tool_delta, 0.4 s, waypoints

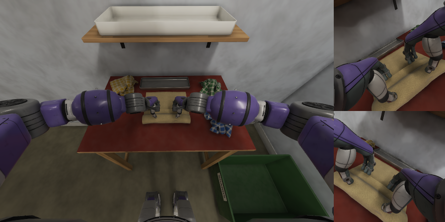R 51 508 361, -18 98 -3, -15 0 99, 44, tips 15 17 125, 21 76 125, 4 76 125, -13 76 121. L -58 508 360, 17 98 -2, -14 0 -99, 45, tips 15 -17 124, 21 -77 125, 4 -76 125, -12 -77 122. Base. Head 0 54. Camera 567, 0 81 58, 100 0 0

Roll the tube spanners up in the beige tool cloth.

R434645494498480516501t500500500i500500500m500500500r500500500 L434357494501480483501t500500500i500500500m500500500r500500500 E500500
